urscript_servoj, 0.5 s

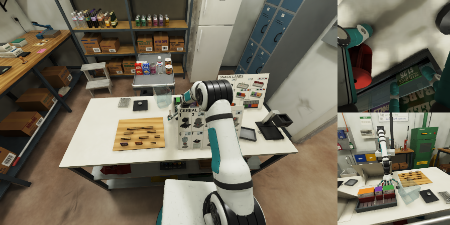R joints -11 53 87 -4 25 7, 709 125 30, 26 2 -97, 96 12 26, 105, tips 0 -61 147, 113 -37 129, 35 49 146, -34 50 146, -112 -36 131. Torso joints 771. Base. Camera 19 193 854, 65 4 -76, 7 -100 0
servoj([-0.1996, 0.9264, 1.5175, -0.0633, 0.4371, 0.1304])
rq_move(85)
set_thumb([0.000, -0.061, 0.147])
set_index([0.113, -0.037, 0.129])
set_middle([0.035, 0.049, 0.146])
set_ring([-0.034, 0.050, 0.146])
set_little([-0.112, -0.036, 0.131])
set_torso([0.771])
set_base([0.000, 0.000, 0.0000])

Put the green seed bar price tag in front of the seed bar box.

servoj([-0.2000, 0.9057, 1.5422, -0.0647, 0.4333, 0.1331])
rq_move(64)
set_thumb([0.000, -0.063, 0.147])
set_middle([0.040, 0.058, 0.146])
set_ring([-0.038, 0.056, 0.146])
set_little([-0.113, -0.036, 0.129])
set_base([0.000, 0.000, 0.0006])
